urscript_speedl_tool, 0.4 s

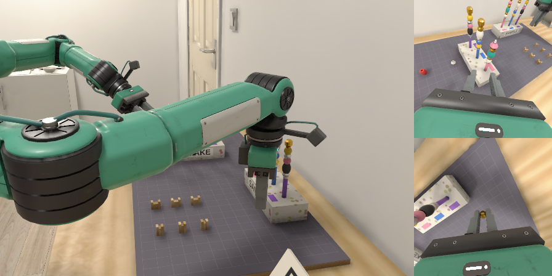R 106 363 631, 1 100 1, -21 1 -98, 15. L -155 334 1045, 75 56 -34, -41 0 -91, 32. Base. Camera 450, 0 35 94, 100 0 0

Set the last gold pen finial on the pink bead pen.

speedl(in_tool([-0.163, -0.149, -0.065, -0.01, 0.00, 0.24]), a=5) # right
rq_move(255) # right
speedl(in_tool([-0.019, 0.017, 0.052, -0.08, 0.21, 0.05]), a=5) # left
rq_move(182) # left
set_base([0.000, 0.000, 0.000])
